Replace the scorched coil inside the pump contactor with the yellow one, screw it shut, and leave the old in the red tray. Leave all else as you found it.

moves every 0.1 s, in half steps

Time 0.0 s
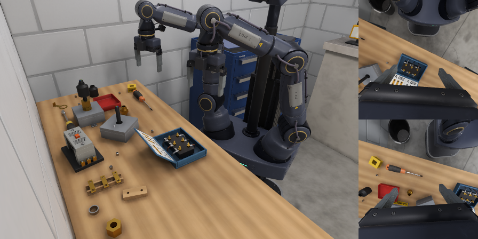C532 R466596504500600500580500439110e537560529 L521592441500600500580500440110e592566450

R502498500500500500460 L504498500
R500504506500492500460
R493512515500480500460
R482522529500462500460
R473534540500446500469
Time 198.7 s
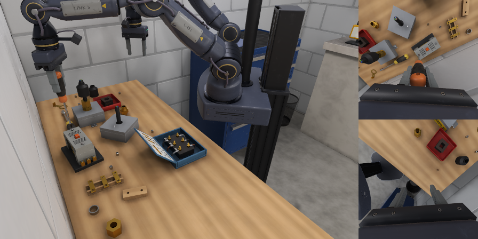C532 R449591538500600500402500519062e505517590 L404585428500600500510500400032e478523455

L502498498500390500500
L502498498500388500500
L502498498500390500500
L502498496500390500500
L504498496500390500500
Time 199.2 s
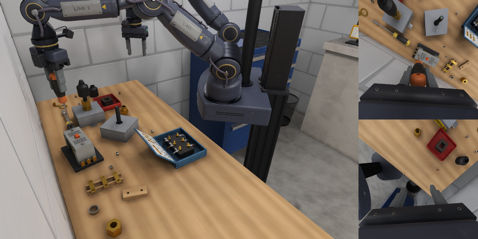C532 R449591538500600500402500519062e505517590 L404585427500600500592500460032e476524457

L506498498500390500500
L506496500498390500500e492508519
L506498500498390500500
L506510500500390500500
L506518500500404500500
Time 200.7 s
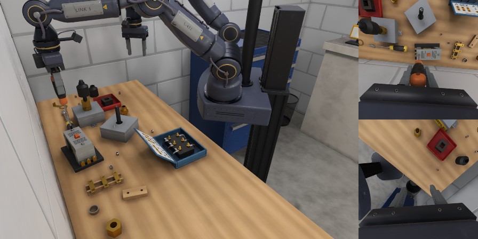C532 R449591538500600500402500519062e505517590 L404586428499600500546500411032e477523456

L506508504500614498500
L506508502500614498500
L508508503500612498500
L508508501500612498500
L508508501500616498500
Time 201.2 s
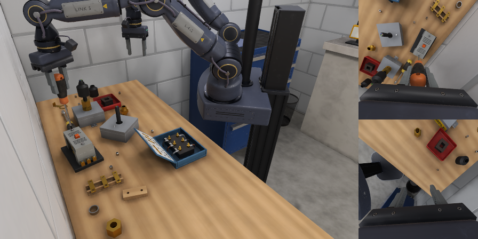C532 R449591538500600500402500519062e505517590 L404586429499600500445500416032e479522452

L508508499500606498500e501504490
L506508498500568498500e498504498
hold
hold
hold
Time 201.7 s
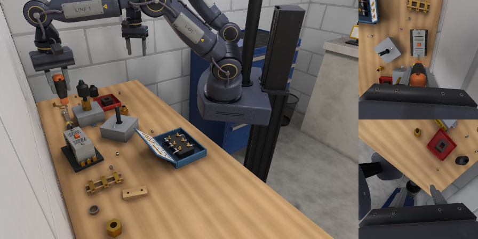C532 R449591538500600500402500519062e505517590 L405587428500600501417500444032e480522451

L502496500500456498500
L500488502500408498500
L500486502498392498500
L500490500498390500500
L500496500500388502500
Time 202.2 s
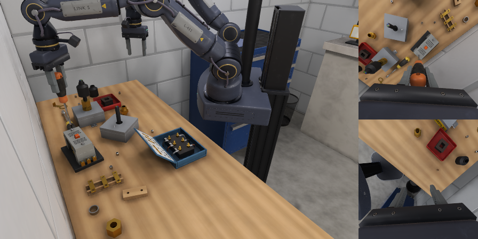C532 R449591538500600500402500519062e505517590 L404585428500600500489500401032e478523454

L500498498500390500500
L500498498500390500500
L500498498500390500500
L504496498500388500500
L504498498500388500500e491510517
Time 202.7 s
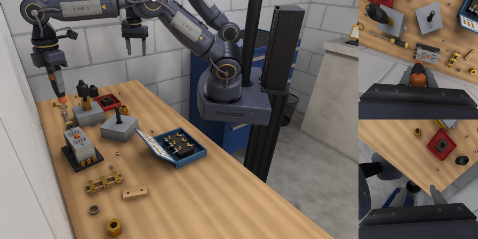C532 R449591538500600500402500519062e505517590 L404585427500600500581500441032e477524456

L504498498500388500500
L506498498500388500500
L506496498500388500500
L506500498500390500500
L506510500498390500500
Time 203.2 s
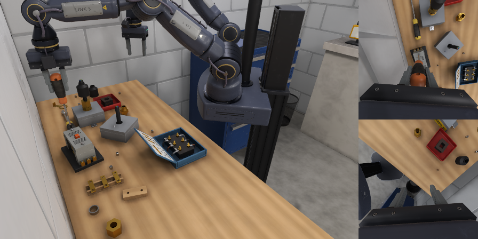C532 R449591538500600500402500519062e505517590 L404586426500600500591500540032e476525460

L506518500498402500500
L504512502500480500500
L500508502500566500500
L498508502500604500500e499504492
L500508502502612500500
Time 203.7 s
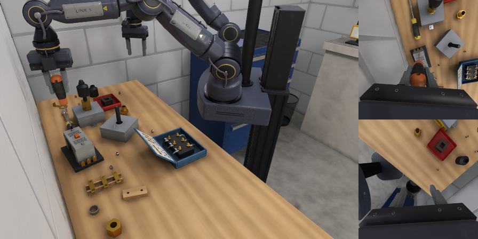C532 R449591538500600500402500519062e505517590 L404587427500600499598500518032e475525460

L500508504502614500500
L500508504500616500500
L502508504502614500500
L504508504502614500500
L504508504500614500500
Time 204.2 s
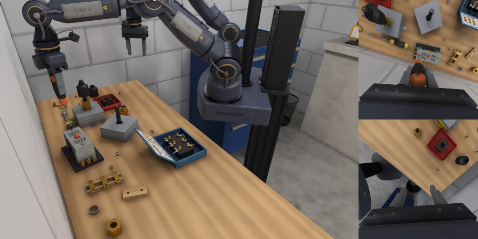C532 R449591538500600500402500519062e505517590 L404587428499600500564500423032e477524457

L504508504500616498500
L506508502502616498500
L506508502502612498500e503502490
L508508503500612500500
L508508503500612500500
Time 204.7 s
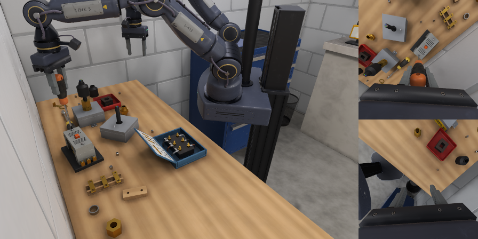C532 R449591538500600500402500519062e505517590 L404587429499600500465500406032e479522453

L508508501500616498500
L506506500500600498500
L504498500500522498500
L500488500500436500500
L500486500500398500500
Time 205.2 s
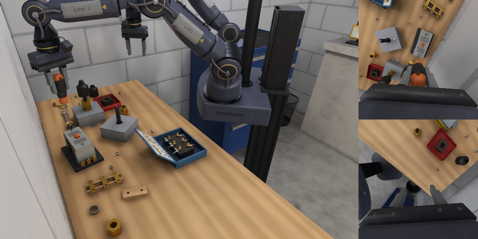C532 R449591538500600500402500519062e505517590 L404586428500600501449500414032e479522451

L500490498498390500500
L500496498500388500500
L500498500500390500500
L500498498500388500500e489510517
L502496498500390500500
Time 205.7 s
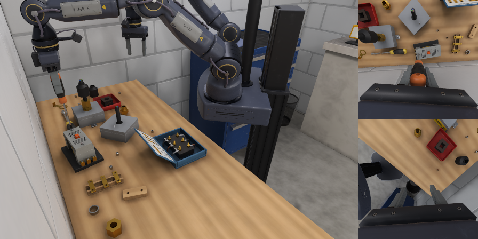C532 R449591538500600500402500519062e505517590 L403585427500600500549500413032e477524455

L504496498500388500500
L504498498500388500500
L504498496500388500500
L506498496500388500500
L506498498500386500500
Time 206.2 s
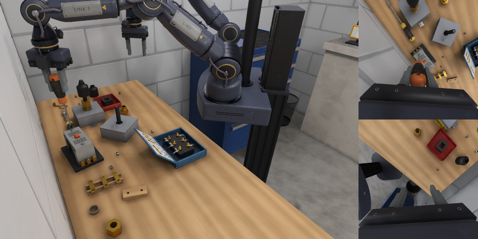C532 R449591538500600500402500519062e505517590 L404585426500600500600500500032e476524458

L506500500500390500500
L506508500498388500500e490510521
L506516500498402500500e490510523
L504512504500484502500e493504508
L500508504500566502500
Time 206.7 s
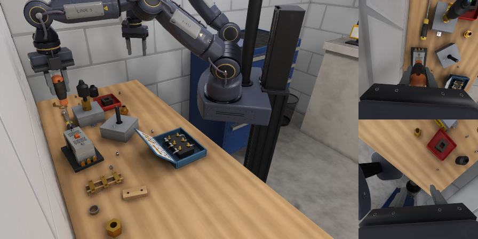C532 R449591538500600500402500519062e505517590 L405587426500600499584501554032e475525462

L498508504500604500500
L498508502502612498500
L500508502502616500500
L502508504502614500500
L502508504502616500500
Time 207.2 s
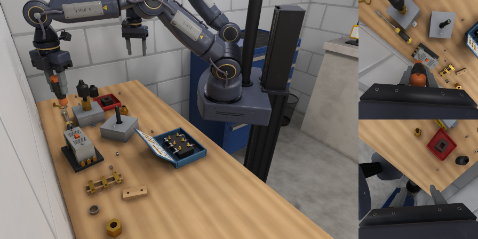C532 R449591538500600500402500519062e505517590 L404587427499600499590501456032e477524458

L502508504502614498500
L504508504500616498500
L506508504500616498500
L506508504500614498500
L508508503500612498500e501502490
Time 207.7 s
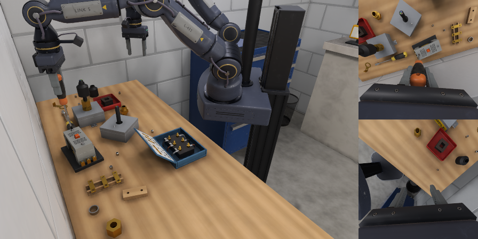C532 R449591538500600500402500519062e505517590 L404587428499600500505500400032e478523454

L508508501500614498500e501502490
L508508501500614498500e501502488
L508508499500612498500
L508508499500606498500
L506508498498566498500
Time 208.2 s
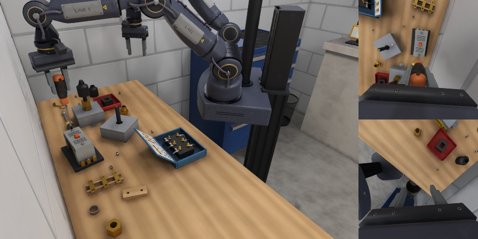C532 R449591538500600500402500519062e505517590 L404587429500600501420500440032e480522451

L504508498498528500500
hold
hold
L500498500498454498500
L498488502498408498500
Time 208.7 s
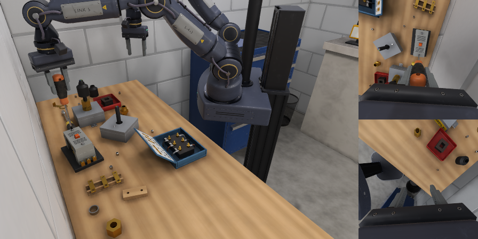C532 R449591538500600500402500519062e505517590 L404587429500600501433501426032e480522451

L498486500498390500500
L500490500500388500500
L500496498500388500500
L500498498500390500500
L500498498500388500500
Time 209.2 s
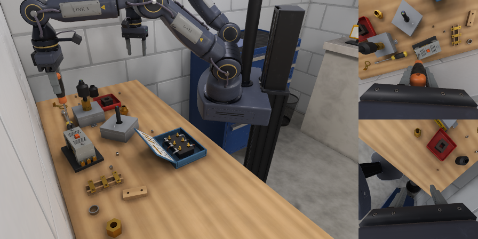C532 R449591538500600500402500519062e505517590 L403586428500600500530500405032e478524454

L502496496500388500500
L504496496500390500500e491508517
L504498496500388500500
L504498498500388500500
L506498496498388500500
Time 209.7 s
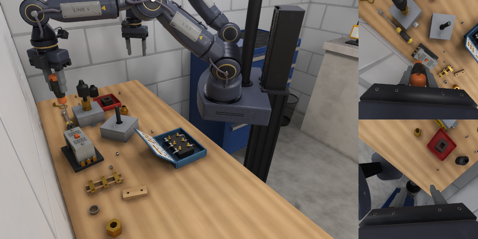C532 R449591538500600500402500519062e505517590 L403585427500600500598500479032e476525457

L508498499498388500500
L506500500500390502500
L508508501500390502500
L508516501500404500500
L504514502500480500500
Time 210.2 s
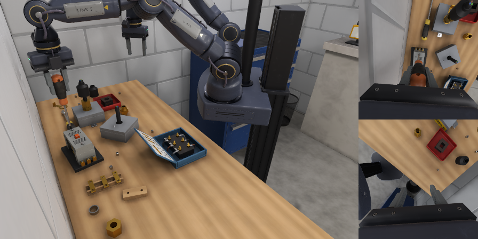C532 R449591538500600500402500519062e505517590 L405586426499600499576501565032e476524461

L498514504500566498500
L496514504500606498500
L498514504502612498500
L500514504502612500500e499504492
L502514504502616500500
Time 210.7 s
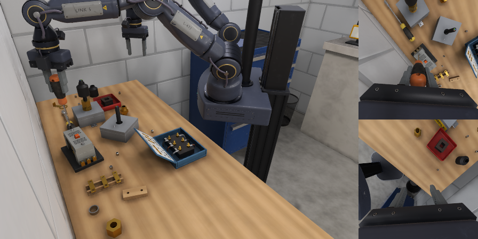C532 R449591538500600500402500519062e505517590 L404586427499600500597501475032e476524458

L502514504500616498500
L502514504500614498500
L504514504500616498500
L504514504500614498500
L506514502500612498500
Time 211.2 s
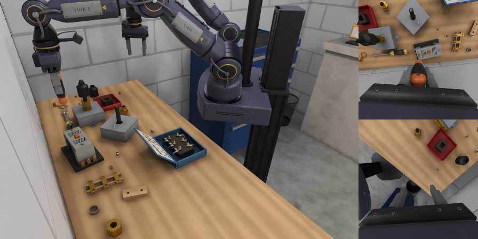C532 R449591538500600500402500519062e505517590 L403586428499600500526500403032e478524455

L506514502500612500500
L508514501500614500500
L508514501500614500500
L506514500498612498500
L506514500498596498500
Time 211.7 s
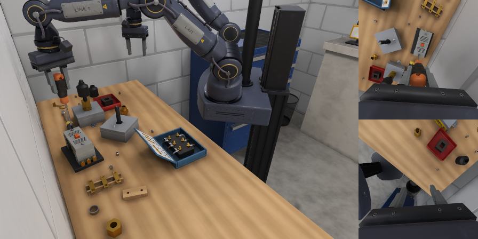C532 R449591538500600500402500519062e505517590 L404586429500600500430500429032e480522451

L502504498500520500500
L500494498500436500500
L498492498500400500500e489508519
L498492500500392500500e489508519
L500494498500388500500
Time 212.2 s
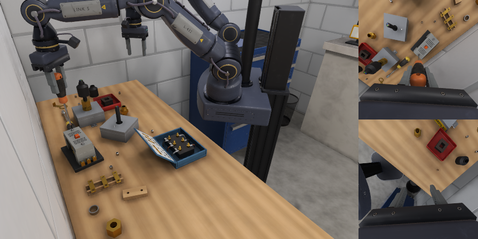C532 R449591538500600500402500519062e505517590 L403586428500600501489501401032e478523453

L500496498500388500500
L500498498500390500500
L502498496500390500500
L504498496500388500500
L504498496500388500500
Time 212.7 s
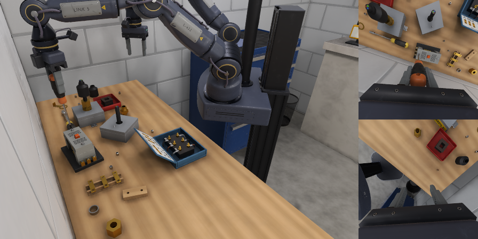C532 R449591538500600500402500519062e505517590 L403586427500600500581501441032e477524455

L504498498500390500500
L506498498500388500500
L508498499500388500500
L508500499500390500500e491508519
L508508499500388500500
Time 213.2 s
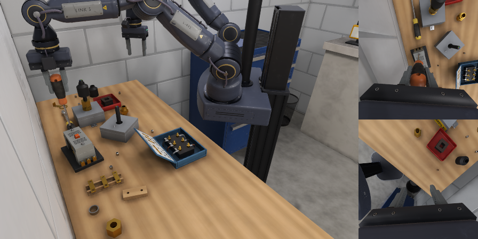C532 R449591538500600500402500519062e505517590 L404586426500600500591500541032e476524459

L508516501500402500500
L504514502500484500500
L498514504498566498500
L496516504500606498500
L498516502502614498500
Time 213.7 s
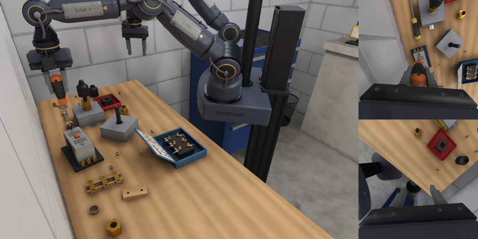C532 R449591538500600500402500519062e505517590 L404586426500600499599501517032e476525459

L500516504502614500500
L500516504502614500500
L500516506502612498500
L502516506500614498500
L504516504502614498500
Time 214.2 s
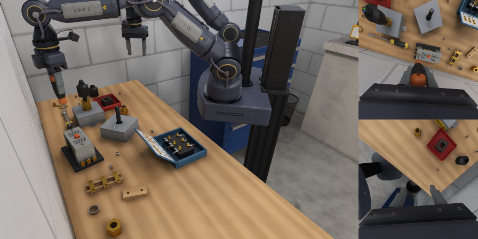C532 R449591538500600500402500519062e505517590 L403586428499600499563500423032e477524455

L506516504502614498500
L506516504500614498500e501500492
L508516505500614498500e501500492
L508516503500612498500e501502488
L508516501500614498500
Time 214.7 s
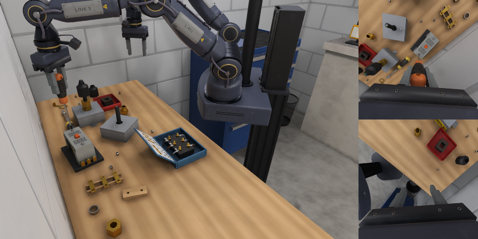C532 R449591538500600500402500519062e505517590 L404586429499600500464500407032e479522452

L508516501500616498500
L508516499500606498500
L506516498498568498500
L504516498498528498500
hold
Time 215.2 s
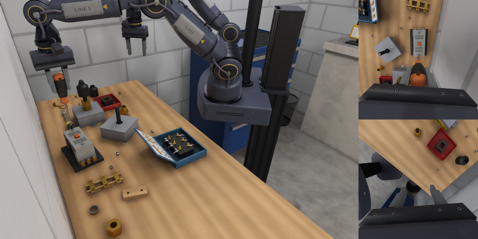C532 R449591538500600500402500519062e505517590 L405586429499600501417500444032e480522449

hold
L504506498
L504498498
L504496498
hold
L504500500
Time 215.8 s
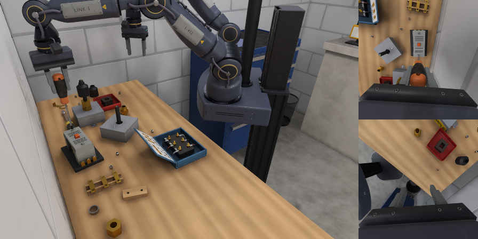C532 R449591538500600500402500519062e505517590 L405586429500600500417500444032e480522449

L504504502
L502508502
L502510502
hold
hold
L502504500
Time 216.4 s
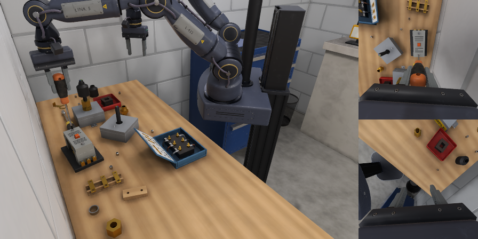C532 R449591538500600500402500519062e505517590 L405586429500600500417500444032e480522450

L502498500
L504496502
L508496503
L508500503
L504504502
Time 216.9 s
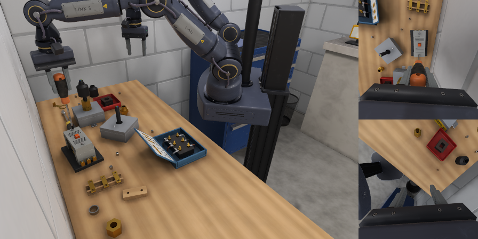C532 R449591538500600500402500519062e505517590 L405586429500600500417500445032e481521449

L502508502
L502510500
hold
hold
L502504500
L502496500
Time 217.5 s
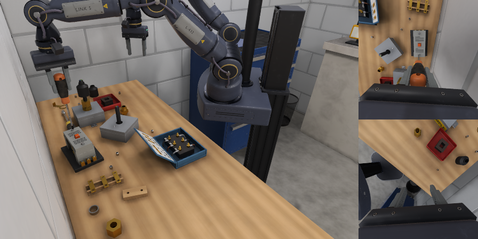C532 R449591538500600500402500519062e505517590 L405586429500600500417500445032e481521449

L498496500
L496496498
L498500498
L500504500
L502506502
